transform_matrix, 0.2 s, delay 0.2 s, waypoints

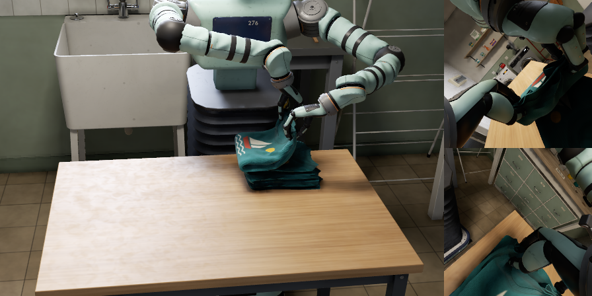R 389 91 151, -1 -29 -96, 0 96 -29, 2, tips 12 32 104, 15 47 105, 3 47 105. L 505 92 150, 0 -29 -96, 0 96 -29, 1, tips 13 -35 103, 17 -48 105, 3 -49 104. Base. Camera 2079 -315 941, -88 12 -46, 12 99 2
right matrix: -1.000 -0.003 -0.007 0.389 0.000 0.956 -0.292 0.091 0.008 -0.292 -0.956 0.151; gripper: 0.002; thumb: 0.012 0.032 0.104; index: 0.015 0.047 0.105; middle: 0.003 0.047 0.105
left matrix: -1.000 0.000 -0.002 0.505 0.001 0.956 -0.292 0.092 0.002 -0.292 -0.956 0.150; gripper: 0.001; thumb: 0.013 -0.035 0.103; index: 0.017 -0.048 0.105; middle: 0.003 -0.049 0.104
base: 0.000 0.000 0.000

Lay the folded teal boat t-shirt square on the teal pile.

right matrix: -1.000 0.000 0.002 0.388 0.000 0.949 -0.316 0.108 -0.002 -0.316 -0.949 0.130; gripper: 0.000; thumb: 0.015 0.052 0.095; index: 0.017 0.035 0.100; middle: 0.004 0.041 0.102
left matrix: -1.000 0.000 -0.004 0.506 0.001 0.950 -0.312 0.108 0.004 -0.312 -0.950 0.128; gripper: 0.000; thumb: 0.015 -0.050 0.096; index: 0.017 -0.035 0.100; middle: 0.004 -0.046 0.103
